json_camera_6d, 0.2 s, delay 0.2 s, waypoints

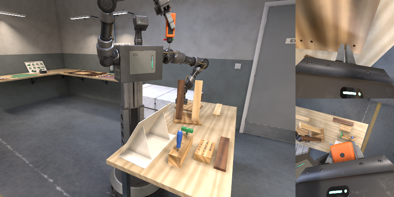R 118 -353 798, 42 87 26, -2 30 -95, 42. L 326 118 1600, -1 95 30, -95 -10 30, 6. Base. Camera 636, 1 -95 -30
{"right": {"position": [0.118, -0.353, 0.798], "rotation": [0.905, -0.399, -0.147, -0.022, 0.301, -0.953], "gripper": 0.042}, "left": {"position": [0.326, 0.118, 1.600], "rotation": [-0.311, 0.281, -0.908, -0.950, -0.098, 0.295], "gripper": 0.006}, "base": [0.000, 0.000, 0.000]}

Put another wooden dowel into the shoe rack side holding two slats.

{"right": {"position": [0.118, -0.354, 0.798], "rotation": [0.906, -0.396, -0.147, -0.022, 0.303, -0.953], "gripper": 0.032}, "left": {"position": [0.326, 0.131, 1.605], "rotation": [-0.319, 0.278, -0.906, -0.948, -0.110, 0.300], "gripper": 0.000}, "base": [0.000, 0.000, 0.000]}
